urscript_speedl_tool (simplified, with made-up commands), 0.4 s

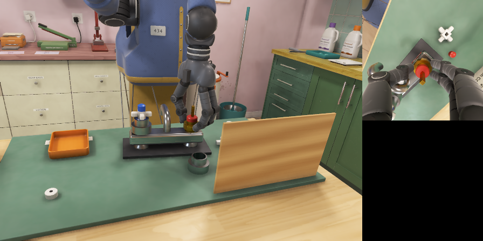R 52 309 692, 0 100 0, 76 0 -65, 37, tips 0 -32 176, 15 28 177, -15 28 178. Base. Camera 410, 3 41 91, 100 -6 0

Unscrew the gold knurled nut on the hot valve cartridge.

speedl(in_tool([-0.001, 0.002, -0.001, 0.00, 0.00, -1.72]), a=5)
rq_move(219)
set_thumb([0.000, 0.000, 0.000])
set_index([0.000, 0.000, 0.000])
set_middle([0.000, -0.004, -0.001])
set_base([0.000, 0.000, 0.000])
